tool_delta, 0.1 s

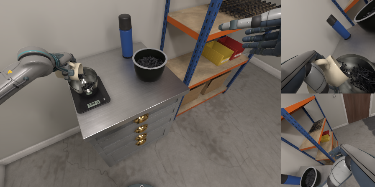R 234 155 321, -52 48 71, 85 36 39, 93, tips 15 -10 122, 21 103 119, 4 105 123, -13 105 119, -28 101 98. L -316 413 476, -15 96 25, -8 24 -97, 69, tips 15 -3 124, 20 -89 122, 4 -86 123, -13 -86 120, -27 -85 106. Camera 571, 0 77 64, 100 0 0

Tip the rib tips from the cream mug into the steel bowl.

R500500500 L500500499500500500486t501446481i500528499m501518497r501506500l500501501
